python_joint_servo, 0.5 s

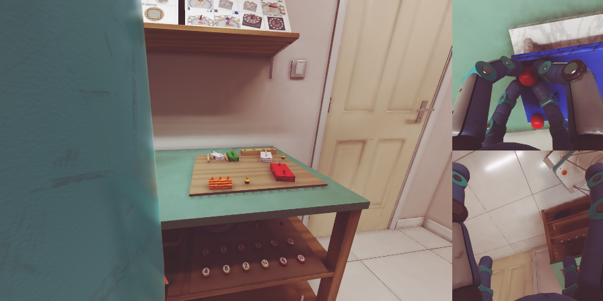R joints 20 146 6 99 -30 102 106, 273 -390 1247, 0 0 -100, 0 100 0, 126, tips 0 -73 123, 72 0 123, 0 72 123, -72 0 123. L joints 82 142 -113 89 112 -70 -34, 73 742 922, 0 -1 -100, -98 -19 1, 18, tips 0 16 123, 15 0 123, 0 -16 123, -16 0 123. Torso joints 396. Base. Head 60 16. Camera 124 81 1036, 49 83 -27, 86 -51 0
right.servo_j([0.358, 2.552, 0.103, 1.734, -0.521, 1.785, 1.857])
right.gripper.move(0.126)
right.move_thumb(0.000, -0.073, 0.123)
right.move_index(0.072, 0.000, 0.123)
right.move_middle(0.000, 0.072, 0.123)
right.move_ring(-0.072, 0.000, 0.123)
left.servo_j([1.424, 2.476, -1.978, 1.559, 1.963, -1.225, -0.586])
left.gripper.move(0.018)
left.move_thumb(0.000, 0.016, 0.123)
left.move_index(0.015, 0.000, 0.123)
left.move_middle(0.000, -0.016, 0.123)
left.move_ring(-0.016, 0.000, 0.123)
torso.move(0.396)
base.move(0.000, 0.000, 0.000)
head.move(1.039, 0.278)

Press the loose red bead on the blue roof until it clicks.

left.servo_j([1.420, 2.478, -1.968, 1.558, 1.964, -1.233, -0.586])
left.gripper.move(0.022)
left.move_thumb(0.000, 0.017, 0.123)
left.move_index(0.017, 0.000, 0.123)
left.move_middle(0.000, -0.018, 0.123)
left.move_ring(-0.018, 0.000, 0.123)
head.move(1.037, 0.279)
